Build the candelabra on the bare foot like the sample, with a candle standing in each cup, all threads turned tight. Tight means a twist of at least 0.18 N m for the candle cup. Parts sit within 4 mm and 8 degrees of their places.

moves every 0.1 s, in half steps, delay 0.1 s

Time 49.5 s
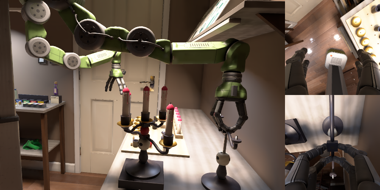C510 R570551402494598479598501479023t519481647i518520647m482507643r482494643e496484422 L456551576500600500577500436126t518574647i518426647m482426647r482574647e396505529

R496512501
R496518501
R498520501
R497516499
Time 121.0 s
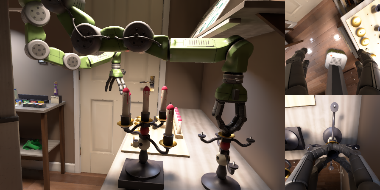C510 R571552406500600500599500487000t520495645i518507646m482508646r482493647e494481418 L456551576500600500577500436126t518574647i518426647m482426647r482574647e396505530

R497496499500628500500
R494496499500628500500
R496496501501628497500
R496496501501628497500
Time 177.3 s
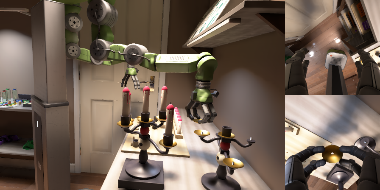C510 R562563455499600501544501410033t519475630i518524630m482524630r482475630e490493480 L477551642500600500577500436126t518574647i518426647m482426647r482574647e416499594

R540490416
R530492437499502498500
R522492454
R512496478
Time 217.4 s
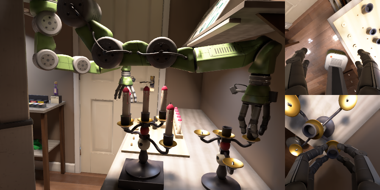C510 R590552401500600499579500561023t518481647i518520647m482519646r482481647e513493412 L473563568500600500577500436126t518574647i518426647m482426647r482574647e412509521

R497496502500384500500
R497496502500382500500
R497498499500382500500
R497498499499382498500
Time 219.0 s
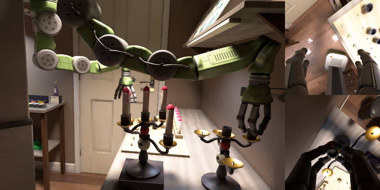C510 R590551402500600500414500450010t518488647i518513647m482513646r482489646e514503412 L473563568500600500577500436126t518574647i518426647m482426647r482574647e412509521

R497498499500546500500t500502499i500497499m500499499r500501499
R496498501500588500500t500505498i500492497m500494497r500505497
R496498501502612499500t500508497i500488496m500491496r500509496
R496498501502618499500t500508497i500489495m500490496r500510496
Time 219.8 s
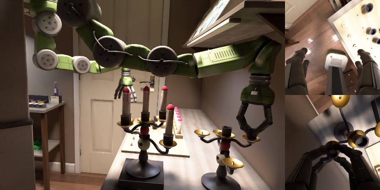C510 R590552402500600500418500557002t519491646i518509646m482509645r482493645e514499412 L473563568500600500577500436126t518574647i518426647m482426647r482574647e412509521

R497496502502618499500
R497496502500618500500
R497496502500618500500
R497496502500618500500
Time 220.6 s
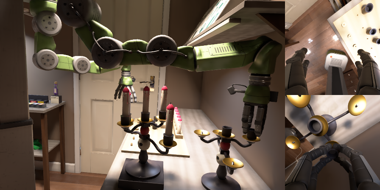C510 R590552402500600500571500570001t519492646i518509646m482509645r482493645e513492412 L473563568500600500577500436126t518574647i518426647m482426647r482574647e412509521

R497496502502618499500
R497496502502618499500
R497496502500618500500
R498496501500618500500
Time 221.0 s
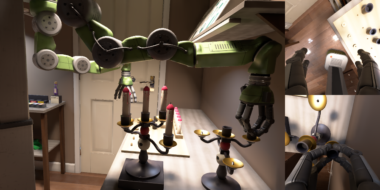C510 R590552402500600500600500495001t519492646i518509646m482509645r482493645e513487412 L473563568500600500577500436126t518574647i518426647m482426647r482574647e412509521

R498496501501618497500
R497496502501618497500t500506498i500492497m500493498r500508497
R497496502502618499500t500502499i500497499m500498499r500503499
R498496501500610500500t500499500i500501500m500501500r500499500
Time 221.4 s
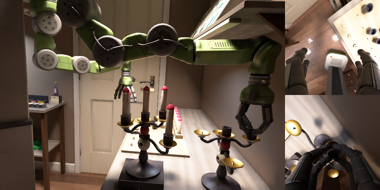C510 R590552402500600500564500423001t519492646i518509646m482509646r482493646e513483412 L473563568500600500577500436126t518574647i518426647m482426647r482574647e412509521

R498498501500572500500t500498500r500499500
Rt500498500i500501500m500501500r500498500
Rt500498500i500502500m500502500r500497500
R498498501499500498500t500494500i500506500m500506500r500492500
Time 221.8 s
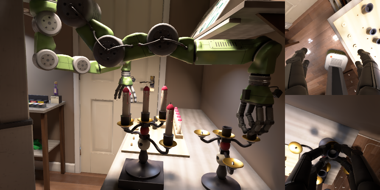C510 R590552402500600500526500403006t519489646i518511646m482511646r482491646e513483412 L473563568500600500577500436126t518574647i518426647m482426647r482574647e412509521

Rt499493500i500509500m500509500r500490500
R497496499500500500500i500509500m500510500r500489500
Rt499497501i500504501m500507501r500494501
Rt500498501m500501501r500499501
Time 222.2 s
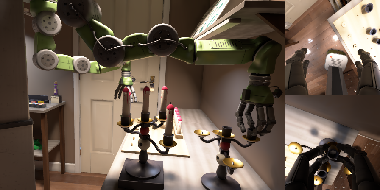C510 R590552402500600500526499403021t518482646i518519646m482520646r482480646e513483412 L473563568500600500577500436126t518574647i518426647m482426647r482574647e412509521

Ri500499500
Rm500497500
R496498501500476500500
R496498501500432500500
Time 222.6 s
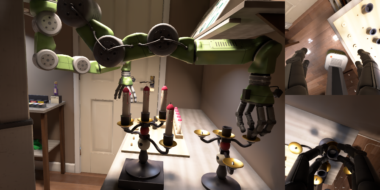C510 R590552402500600500527500404022t518481647i518519647m482520647r482481647e513483412 L473563568500600500577500436126t518574647i518426647m482426647r482574647e412509521

R496498501500396500500
R496498501500384500500
R496498501502382499500
R497498499500382500500
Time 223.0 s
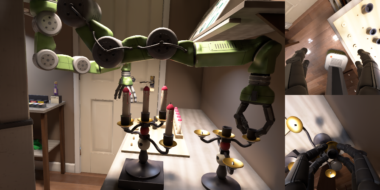C510 R590552402500600500583500444022t518481647i518519646m482519647r482481647e513486412 L473563568500600500577500436126t518574647i518426647m482426647r482574647e412509521

R497498499499382498500
R497498499499382498500
R496498501500384500500
R496498501500382500500
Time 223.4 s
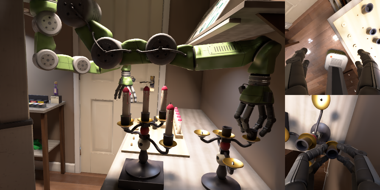C510 R590552402501600500597499524022t518481647i518519646m482519647r482481647e512490412 L473563568500600500577500436126t518574647i518426647m482426647r482574647e412509521

R496496501500382500500
R494498499500382500500
R497498499500382500500
R497498499499384498500
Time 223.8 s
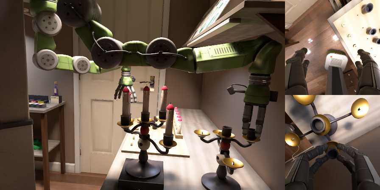C510 R590552402500600501548499588022t518481647i518519646m482519647r482481647e513493412 L473563568500600500577500436126t518574647i518426647m482426647r482574647e412509521

R497496499499384498500
R496498501499382498500
R496496501498382501500
R496498501500382500500
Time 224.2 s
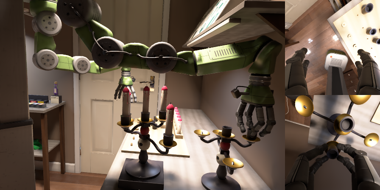C510 R590552402500600501478499598022t518481647i518519646m482519647r482481647e513497411 L473563568500600500577500436126t518574647i518426647m482426647r482574647e412509521

R497496499499382498500
R496498498499384498500
R496498501499384498500
R496498501500382500500
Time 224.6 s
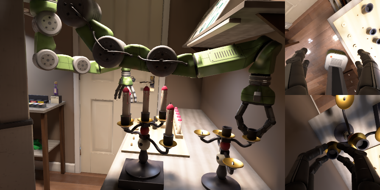C510 R590552401500600500409500540022t518481647i518519646m482519647r482481647e513499411 L473563568500600500577500436126t518574647i518426647m482426647r482574647e412509521

R496498501500382500500t500506500i500495500m500495500r500505500
R497496499499384498500
R496498501499408498500t500506500m500495500r500505500
R496498501500450500500t500506500i500495500m500495500r500505500
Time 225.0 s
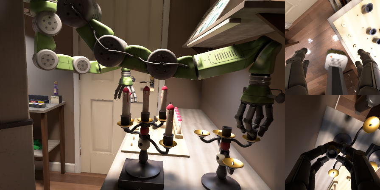C510 R590552401500600500408500461013t518486647i518515646m482515647r482485647e514502411 L473563568500600500577500436126t518574647i518426647m482426647r482574647e412509521

Rt500506500i500495500m500495500r500505500
Rt500506500i500495500m500495500r500506500
R496496501500526500500t500507499i500495500m500499500r500500499
R496498501500570500500t500503499i500499500m500498499r500503499
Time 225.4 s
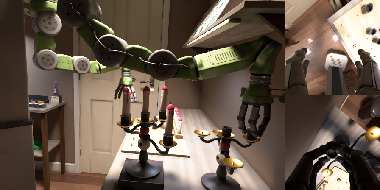C510 R590552402500600500413500450004t519491648i518511647m482512647r482488648e514502411 L473563568500600500577500436126t518574647i518426647m482426647r482574647e412509521

R496498501500604500500t500505497i500494497m500493497r500508497
R496498501500616500500t499508496i500490495m500488495r500513495
R496496501500618500500t499510495i500488494m500485494r500515494
R496496501500618500500
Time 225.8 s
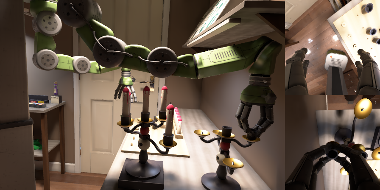C510 R590552402500600500402500519000t519493647i518508646m482510646r482490646e514500411 L473563568500600500577500436126t518574647i518426647m482426647r482574647e412509521

R494496499500618500500
R494496499500618500500m500488495
R494496499500618500500
R496496501500618500500
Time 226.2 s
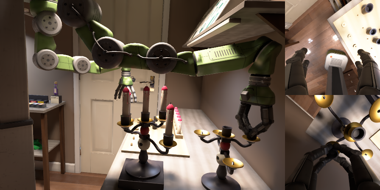C510 R590552402500600500448500585000t519494646i518508645m482509646r482491646e513497412 L473563568500600500577500436126t518574647i518426647m482426647r482574647e412509521

R494496499500618500500
R496496501500618500500
R496496498500618500500
R497496499500616500500
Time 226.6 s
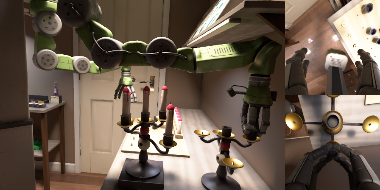C510 R590552402500600500528500596000t519494646i518508646m482509646r482492646e513493412 L473563568500600500577500436126t518574647i518426647m482426647r482574647e412509521

R496496498500618500500
R497496499502618499500
R496496498502618499500
R496496498500618500500
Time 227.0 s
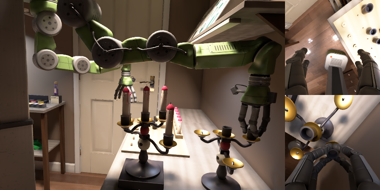C510 R590552402500600500589500545000t519494646i518508646m482509646r482492646e513488412 L473563568500600500577500436126t518574647i518426647m482426647r482574647e412509521

R496496498500618500500
R496496498500618500500r500510495
R496496498502618499500
R496496498502618499500
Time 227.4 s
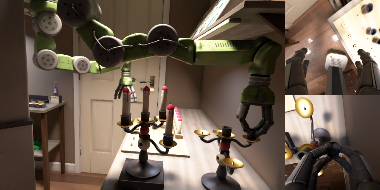C510 R590552402500600500593500464000t519494646i518508646m482509646r482492646e513484412 L473563568500600500577500436126t518574647i518426647m482426647r482574647e412509521

R496496498500618500500t500504498i500494498m500494497r500506498
R494496499500616500500t500501500i500500501m500501500r500501500
R494496499500592500500t500499500i500501500r500499500
R494496499500550500500t500499500i500502500m500502500
